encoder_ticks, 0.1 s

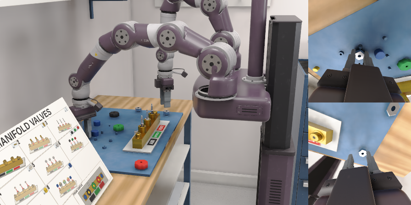R joints 14 19 41 115 8 6 -52, 322 -249 71, 0 2 -100, 51 -86 -2, 40. L joints -11 64 14 58 0 44 -22, 571 92 31, 0 0 -100, -54 -84 0, 27. Torso joints 797. Base. Camera -32 1356 590, 23 -93 -30, -97 -24 -2
2203,2261,2512,3352,2140,2119,1451,40,1927,2777,2212,2704,2049,2547,1797,27,797,0,0,2048

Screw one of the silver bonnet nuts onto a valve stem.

2222,2292,2506,3352,2051,2086,1524,40,1927,2777,2212,2704,2049,2547,1797,23,797,0,0,2048
